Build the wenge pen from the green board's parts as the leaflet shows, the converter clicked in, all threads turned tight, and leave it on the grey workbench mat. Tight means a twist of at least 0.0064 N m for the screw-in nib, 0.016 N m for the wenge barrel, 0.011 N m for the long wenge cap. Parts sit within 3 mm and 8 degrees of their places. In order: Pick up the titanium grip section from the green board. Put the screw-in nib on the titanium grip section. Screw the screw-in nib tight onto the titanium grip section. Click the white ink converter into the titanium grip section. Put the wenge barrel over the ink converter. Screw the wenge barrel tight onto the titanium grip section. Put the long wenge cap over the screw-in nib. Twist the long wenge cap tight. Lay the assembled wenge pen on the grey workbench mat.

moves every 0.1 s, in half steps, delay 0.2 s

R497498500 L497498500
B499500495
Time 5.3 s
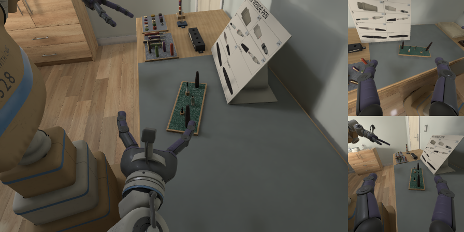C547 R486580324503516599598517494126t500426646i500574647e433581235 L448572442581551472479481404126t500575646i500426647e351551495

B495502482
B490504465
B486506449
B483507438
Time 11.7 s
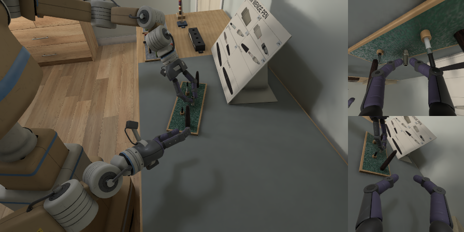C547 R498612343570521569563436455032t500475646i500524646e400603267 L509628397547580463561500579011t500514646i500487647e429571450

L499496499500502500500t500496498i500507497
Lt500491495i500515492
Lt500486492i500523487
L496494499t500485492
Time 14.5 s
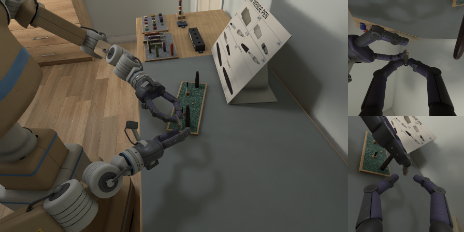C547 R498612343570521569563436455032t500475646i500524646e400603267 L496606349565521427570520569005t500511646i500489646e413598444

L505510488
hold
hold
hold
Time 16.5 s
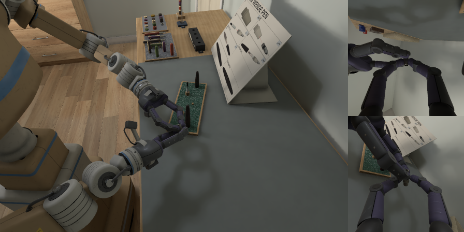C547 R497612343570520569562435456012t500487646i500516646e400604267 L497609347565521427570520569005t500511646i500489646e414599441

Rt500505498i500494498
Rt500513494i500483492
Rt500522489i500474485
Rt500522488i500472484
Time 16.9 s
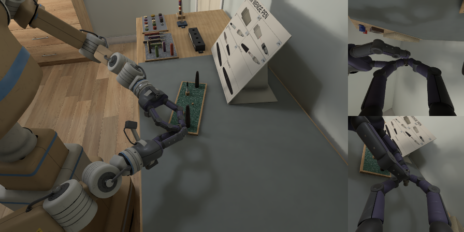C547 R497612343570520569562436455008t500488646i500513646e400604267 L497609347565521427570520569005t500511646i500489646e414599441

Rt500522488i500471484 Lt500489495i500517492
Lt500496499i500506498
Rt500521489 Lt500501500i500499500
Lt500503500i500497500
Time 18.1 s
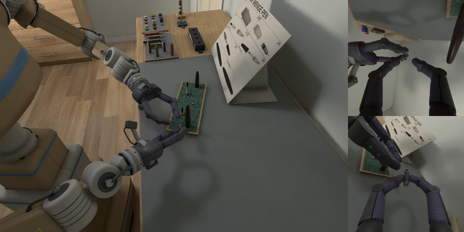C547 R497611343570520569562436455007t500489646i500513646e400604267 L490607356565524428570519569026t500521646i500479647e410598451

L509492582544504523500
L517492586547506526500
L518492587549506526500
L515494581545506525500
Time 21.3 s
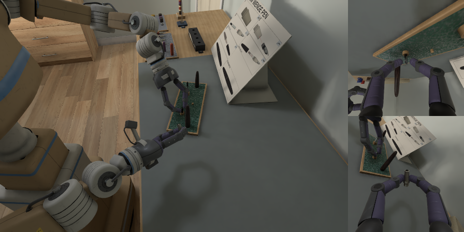C547 R497611343570520569562436455007t500489646i500513646e400604267 L499630385543579455573500569017t500517646i500484647e427575451

hold
Lt500495500i500505500
L497498500497500500500
Lt500495500i500505500
L497496503t500495500i500505500
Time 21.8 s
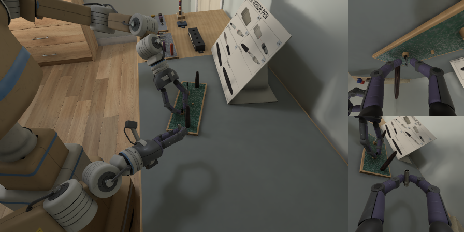C547 R497611343570520569562436455007t500489646i500513646e400604267 L499630385543578455572500569012t500514646i500486647e427576451

Lt500495500i500505500
L497496500t500495500i500505500
Lt500499499i500502499
Lt500495497i500508496
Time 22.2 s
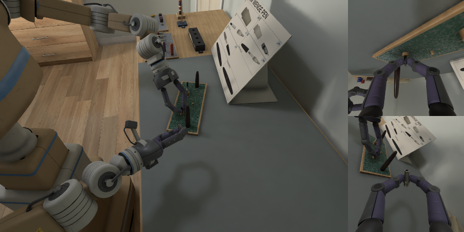C547 R497611343570520569562436455007t500489646i500513646e400604267 L499630385543578454572501569003t500509647i500490647e426576451

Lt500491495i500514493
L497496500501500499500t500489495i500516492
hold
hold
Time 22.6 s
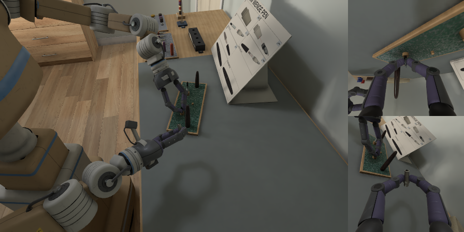C547 R497611343570520569562436455007t500489646i500513646e400604267 L499630385543578454572500569001t500509645i500491646e426576451

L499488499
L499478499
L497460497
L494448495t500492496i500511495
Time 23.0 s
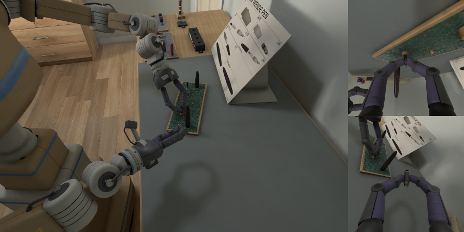C547 R497611343570520569562436455007t500489646i500513646e400604267 L499629385543578455572500569000t500508645i500492646e427575451

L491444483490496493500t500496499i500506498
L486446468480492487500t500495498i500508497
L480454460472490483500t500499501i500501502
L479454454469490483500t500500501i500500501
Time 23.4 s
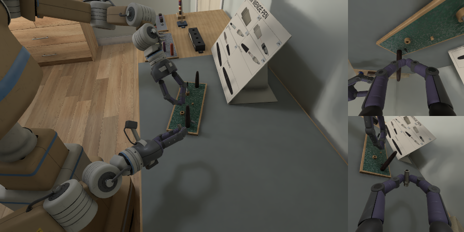C547 R497611343570520569562436455007t500489646i500513646e400604267 L498618382548573451570501571000t500506645i500494645e426574454

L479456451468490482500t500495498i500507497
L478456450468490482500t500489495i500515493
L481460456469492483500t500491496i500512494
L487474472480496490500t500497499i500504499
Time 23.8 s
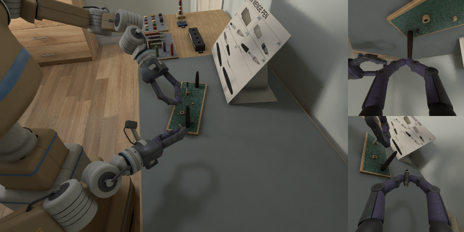C547 R497611343570520569562436455007t500489646i500513646e400604267 L494609372560554441566509575000t500506646i500494646e420583457

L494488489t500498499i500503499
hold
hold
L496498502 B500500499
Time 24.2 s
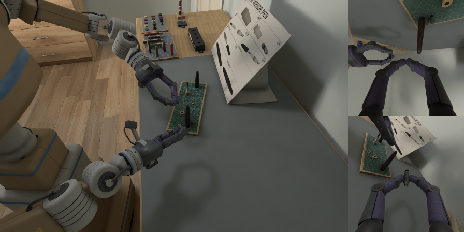C547 R497611343570520569562436455007t500489646i500513646e400604267 L493606368563546438565513575000t500507646i500494646e418586457

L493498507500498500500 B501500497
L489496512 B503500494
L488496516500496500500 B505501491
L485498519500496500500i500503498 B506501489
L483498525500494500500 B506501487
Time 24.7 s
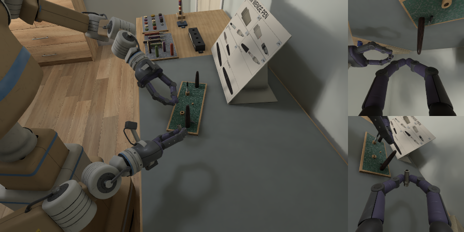C547 R498611341571520568562436454007t500489646i500513646e400604266 L493605368563546438565513575000t500507646i500494646e419586458

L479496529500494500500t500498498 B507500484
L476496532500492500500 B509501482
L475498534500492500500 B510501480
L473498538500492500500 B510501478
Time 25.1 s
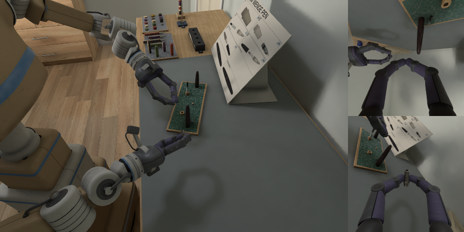C547 R500611336573520565560436452007t500489646i500513646e399604264 L493605369563546438565513575000t500507645i500493646e422587461

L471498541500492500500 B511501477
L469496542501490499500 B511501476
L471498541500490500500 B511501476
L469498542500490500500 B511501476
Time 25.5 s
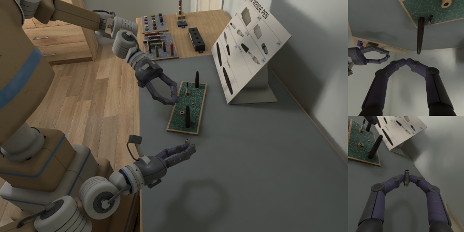C547 R503611327577520560557436448007t500489646i500513646e397604262 L493605369563546438565513575000t500507645i500494646e428586464

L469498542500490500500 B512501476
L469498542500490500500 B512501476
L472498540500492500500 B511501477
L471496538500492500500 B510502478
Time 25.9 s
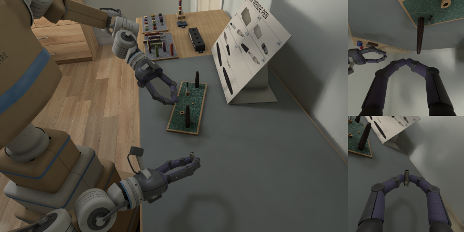C547 R505611317581520555553436444007t500489646i500513646e395603259 L493606369564546438564513576000t500507645i500494646e435585467

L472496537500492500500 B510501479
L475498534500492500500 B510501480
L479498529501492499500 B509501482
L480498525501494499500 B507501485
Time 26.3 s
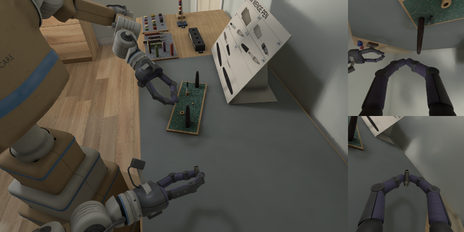C547 R507611308585520549549436441007t500489646i500513646e393604257 L493605369563546438564513575000t500507645i500494646e440582469

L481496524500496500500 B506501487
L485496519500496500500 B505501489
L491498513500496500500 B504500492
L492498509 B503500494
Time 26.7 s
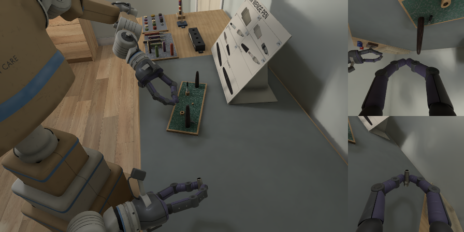C547 R508611301587520546547436439007t500489646i500513646e392603256 L493605368563547438565513575000t500507645i500494646e444580471

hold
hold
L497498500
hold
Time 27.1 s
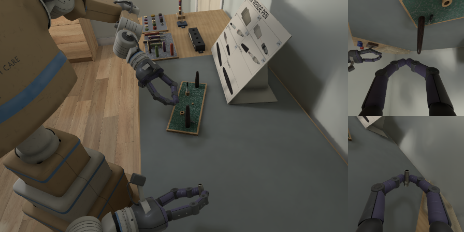C547 R508612299587520544546436438007t500489646i500513646e392603256 L493605368563547438565512575000t500507645i500494646e445579471

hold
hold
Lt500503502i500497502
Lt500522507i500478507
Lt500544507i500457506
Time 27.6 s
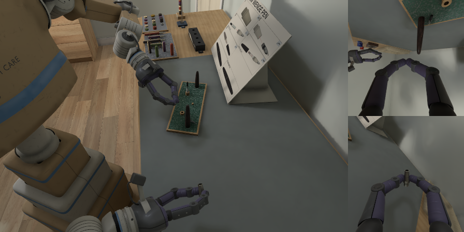C547 R508611299587520544546436438007t500489646i500513646e392603256 L493606368563547438565512575000t500507645i500494646e445579471

Lt500553502i500450503
Lt500542496i500452495
Lt500526493i500468493
Lt500515495
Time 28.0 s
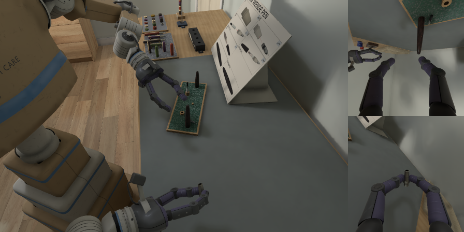C547 R508611299587520544546436438007t500489646i500513646e392603256 L493605368563547438565512575089t500556652i500450653e445579471

Li500493497
hold
Lt500497500i500502500
L500490503505504494500t500486500i500512500
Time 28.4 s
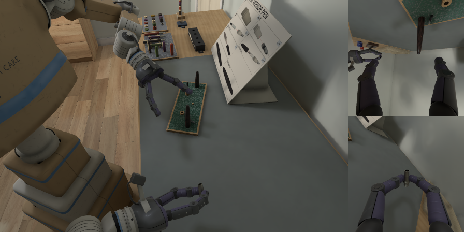C547 R508611299587520544546436438007t500489646i500513646e392603256 L493605368563547438565512575126t500576646i500426647e445579471

L505480507515510487500i500512500
L509474508526518480500t500490499i500511499
L513478509536522479500t500493499i500510499
L513486506543524480500t500494500i500511500
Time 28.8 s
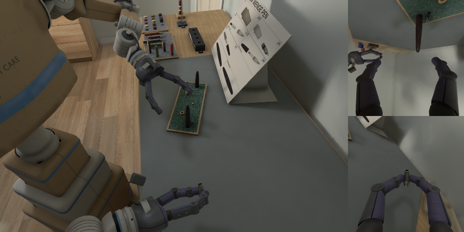C547 R508611299587520544546436438007t500489646i500513646e392603256 L494603369563547438569503573109t500563646i500438647e447575471

L514494505547526484500t500494500i500512500
L513500504552526488500t500494500i500513498
L514502505553528489500t500493500i500512494
L514502505551530492500t500492500i500513488e554452449
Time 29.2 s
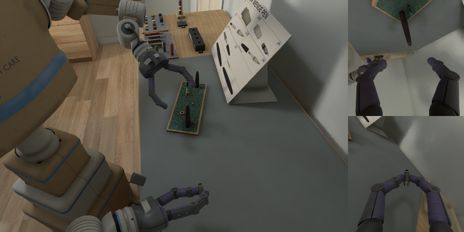C547 R508611299587520544546436438007t500489646i500513646e392604256 L497601371559557443579473555089t500556646i500451646e459568464

L513502504548532492500t500492500i500512486e543438458
L513502504548534492500t500492496i500511490e538432461
L513500501546534494500t500492493i500510495e535434462
L513500501547538496500t500491490i500509499e531436460
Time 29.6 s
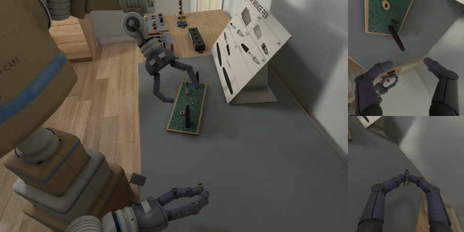C547 R508611299587520544546436438007t500489646i500513646e392603256 L501603372552571453585453524062t500546646i500468633e468557456

L514500502545538498500t500488488i500506500e525434461
L514500502542540498500t500490491e518434460
L513500501541540500500t500492495e516438455
L513502501541544502500t500494498e513438453
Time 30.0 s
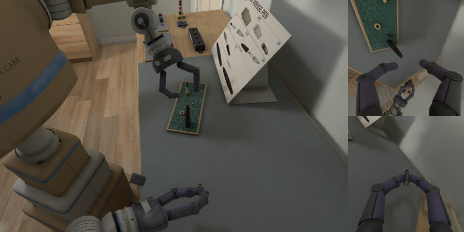C547 R508611299587520544546436438007t500489646i500513646e392603256 L504604373543583465585449484039t500533634i500477631e473544448

L513502501537544504500t500495499e509438449
L513502501536544505500t500495500e506442446
L511502502534544507500t500497500e504448442
L511502502534546510500e504458436
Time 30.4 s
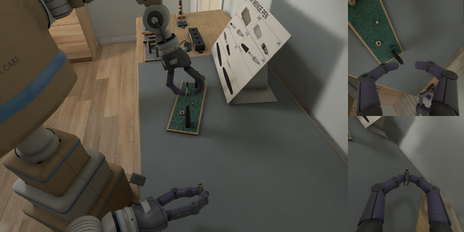C547 R508612299587520544546436438007t500489646i500513646e392604256 L507606373533592478574460446031t500525630i500478631e474531438

L510504501532548510500e502464432
L508506500530548511500e501472431
L508506500529548513500
L507510501523542516500
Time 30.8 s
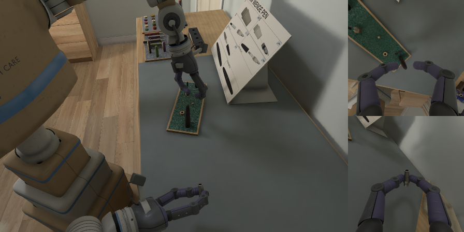C547 R508611299587520544546436438007t500489646i500513646e392604256 L509607374521597492553481417029t500523630i500478631e475523426

L506514503516532515500
L506520503508520515500
L506524503499508516500
L503530503496502516500
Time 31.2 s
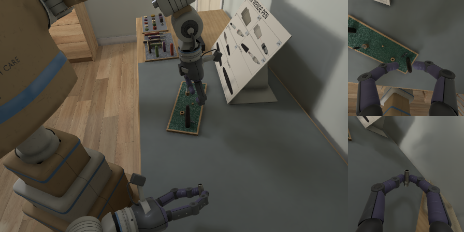C547 R508612299587520544546436438007t500489646i500513646e392604256 L511610374510600502529499404029t500523630i500478631e475524415

L499532501495500514500
L494534500495500514500
L494534500494500516500
L494534500494500516500
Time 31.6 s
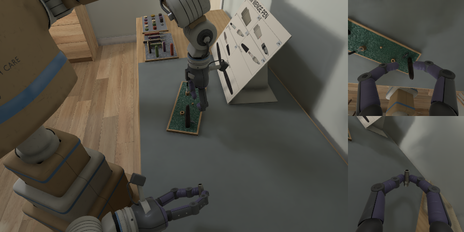C547 R508611299587520544546436438007t500489646i500513646e392604256 L512617375498600500528500404029t500523630i500478631e477529412

L494536500496500516500
L493532499495500514500
L494526500496500513500
L494516500
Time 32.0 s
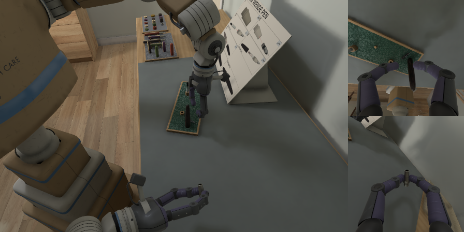C547 R508611299587520544546436438007t500489646i500513646e392604256 L511625374486599497527500404029t500523630i500478631e478536407

hold
L496498502
hold
hold
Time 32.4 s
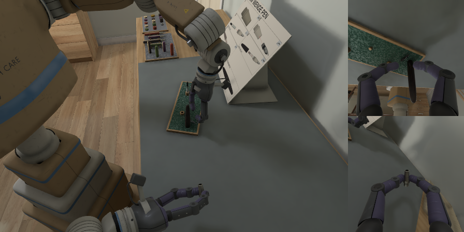C547 R508611299587520544546436438007t500489646i500513646e392604256 L510628374482598495527500404029t500523630i500478631e477539405

hold
hold
L494498503
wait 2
L496496502
hold
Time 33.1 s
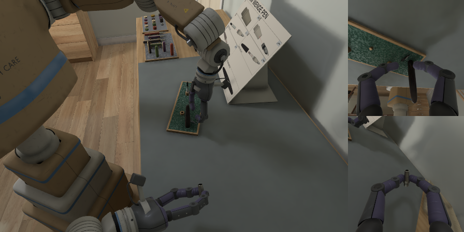C547 R508611299587520544546436438007t500489646i500513646e392604256 L510628374482598495527500404029t500523630i500478631e478539405

L494500500
L492510500
L487518499
L486526498
L484528496
L487526499
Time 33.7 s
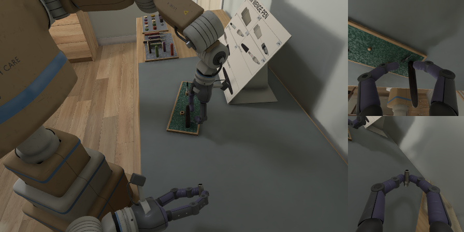C547 R508611299587520544546436438007t500489646i500513646e392604256 L509631374482598495527500404029t500523630i500478631e478541406

L490520502
L495512506
L498506509
L498500511
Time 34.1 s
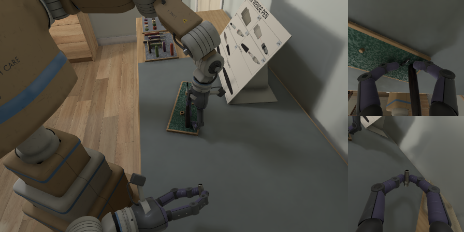C547 R508611299587520544546436438007t500489646i500513646e392604256 L508636374482598495527501404029t500523630i500478631e478544407

L499498513
L498496514
L499498516
L499496516
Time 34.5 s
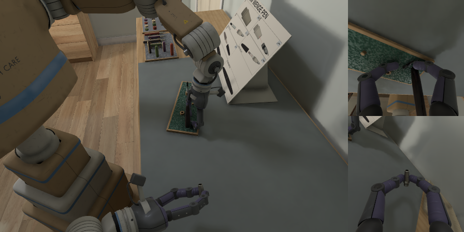C547 R508611299587520544546436438007t500489646i500513646e392604256 L508637376482598495527500404029t500523630i500478631e478544408

L498496514
L499496513
L498498511
hold
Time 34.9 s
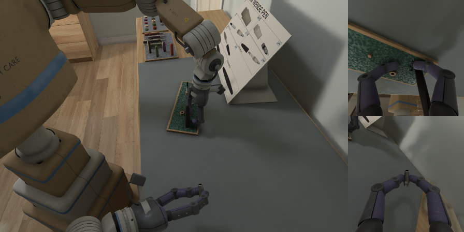C547 R508611299587520544546436438007t500489646i500513646e392604256 L508637379482598495527500404029t500523630i500478631e479543411

hold
hold
hold
L496486502t500496500i500504500
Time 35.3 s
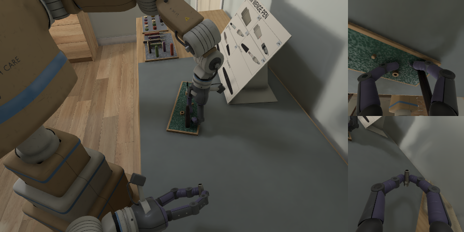C547 R508611299587520544546436438007t500489646i500513646e392604256 L509637380482598495527500404029t500523630i500478631e479543411

L497478500499498501500
L497478497497484500500t500501499i500501499
L496484496494470500500t500499499i500504498
L493490496493456502500t500499500i500501500
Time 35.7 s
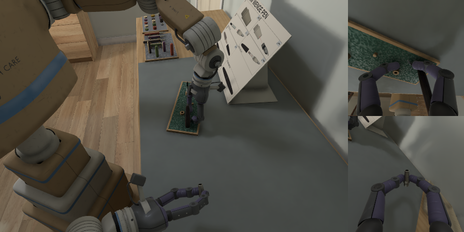C547 R508611299587520544546436438007t500489646i500513646e392604256 L509635380482598494529500404022t500519630i500481631e479542413

L493496496493448505500t500499500i500503499
L494498495492444506500t500498499i500505498
L494498492490444508500t500499500i500501500
L494498492490444508500i500498501
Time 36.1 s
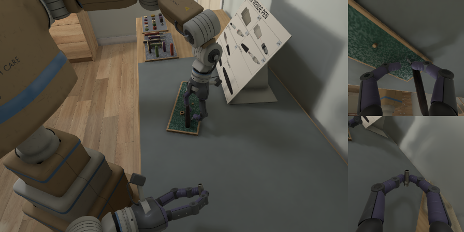C547 R508611299587520545546436438007t500489646i500513646e392604256 L508633378483597484558497419020t500519630i500483630e479544422

L494498492489444509500t500500501
L494500495489444512500i500498501
L494502495489450512500
L494504495492464509500
